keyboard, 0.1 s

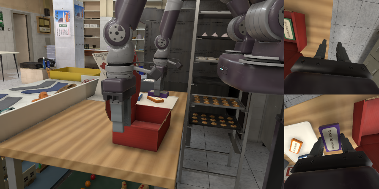R 88 228 965, 0 100 2, -31 1 -95, 54. L -42 211 510, 6 100 -2, -30 0 -95, 34. Base. Camera 347, 1 25 97, 100 -4 0

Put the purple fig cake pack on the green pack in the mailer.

R> a7 s22 x11
